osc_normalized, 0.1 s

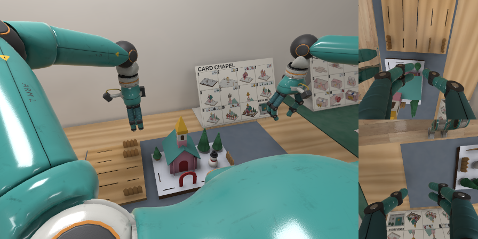R 426 -336 1022, 0 0 -100, 3 100 0, 42, tips 0 -30 145, 12 29 147, -12 29 147. L 497 178 1028, -3 0 -100, 100 0 -3, 16, tips 0 17 146, 12 -16 147, -12 -16 146. Base. Camera -69 156 1429, 80 -18 -58, -24 -97 -3

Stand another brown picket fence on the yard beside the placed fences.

[0.000, 0.000, 0.000, 0.000, 0.000, 0.000, 0.34, 0.000, 0.000, 0.000, 0.000, 0.000, 0.000, 0.000, 0.000, 0.000, 0.073, 0.047, -0.076, 0.000, 0.000, 0.000, 0.75, 0.000, 0.000, 0.000, 0.000, 0.000, 0.000, 0.000, 0.000, 0.000, 0.000, 0.000, 0.000]
